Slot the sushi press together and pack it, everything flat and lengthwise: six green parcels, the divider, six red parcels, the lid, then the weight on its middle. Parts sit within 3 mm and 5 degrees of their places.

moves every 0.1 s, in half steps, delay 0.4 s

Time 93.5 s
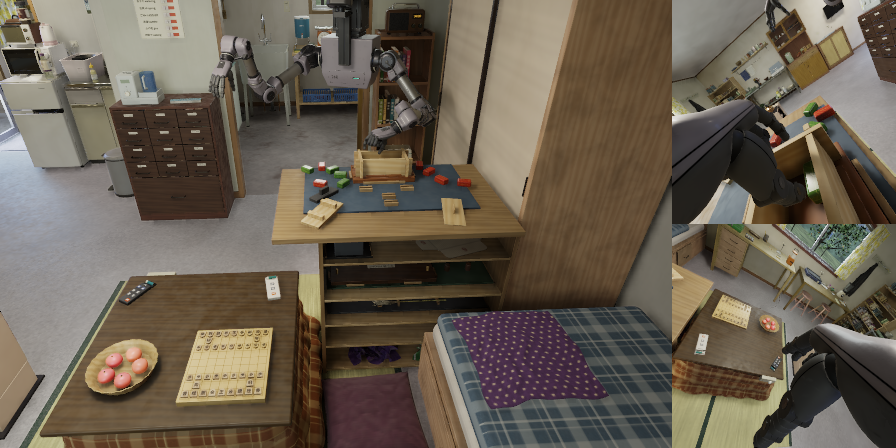C532 R377635762500600500466500406096t515488623i526605624m505606625r484606622l460602603e412651822 L548696731467594499593533514042t515492625i524414625m505456574r489460566l473462560e625680803

L407536479498514476500
L425564485496512480500
L445586491497508484500
L468592496498504491500
L487576498
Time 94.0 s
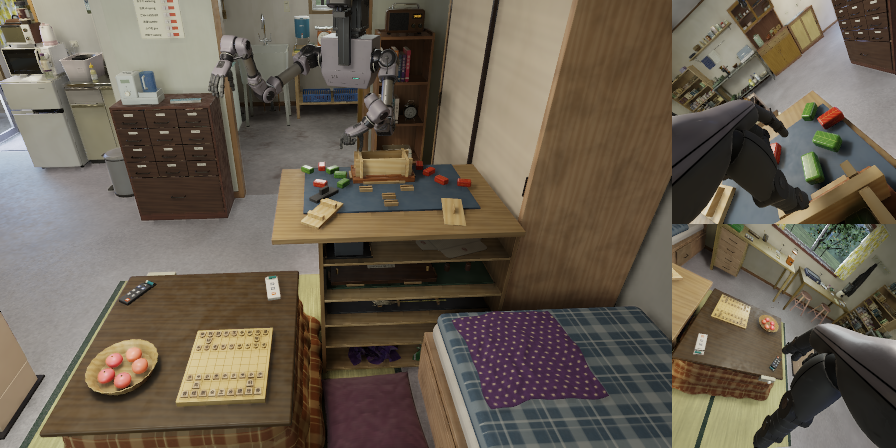C532 R377634762500600500466500406096t515488623i526605624m505606625r484606622l460602603e412651822 L521693724490599501599510501051t515498625i525409625m505456574r489460566l473462560e570688789

L496554501
L499526498499500498500
L500510500
hold
hold
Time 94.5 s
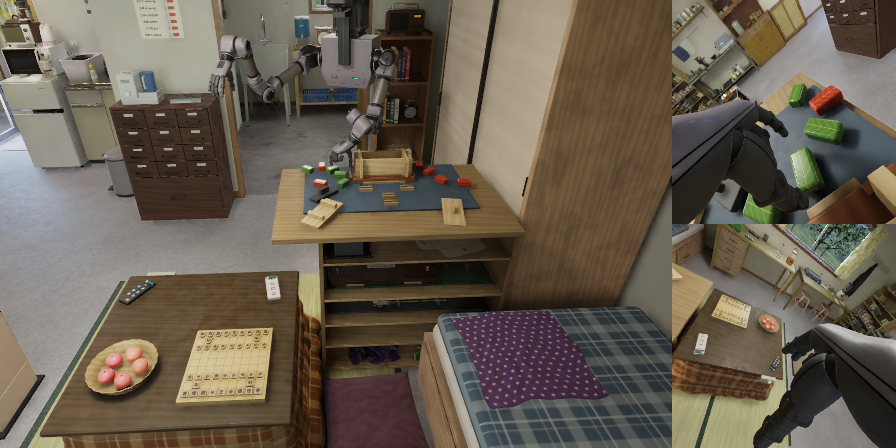C532 R377634762500600500466500406096t515488623i526605624m505606625r484606622l460602603e412651822 L511713722499600501600501496051t515498625i525409625m505456574r489460566l473462560e553687792

L498520501i500503500
L498536501t500496500i499506500
L498534501
L500522500i499506500
L502510499t500497500i499506500
